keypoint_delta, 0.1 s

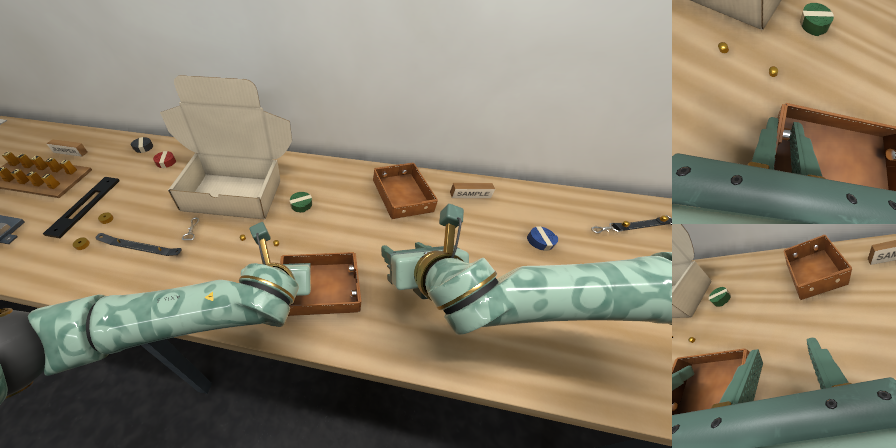R 122 451 341, -16 61 78, 99 6 16, 54. L -102 524 347, -3 74 68, 100 0 5, 16. Base. Head 0 48. Camera 1330, 0 74 67, 100 0 0

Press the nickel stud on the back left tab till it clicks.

R508503498495495501494488509 L500501500485501500517501501 B500500500
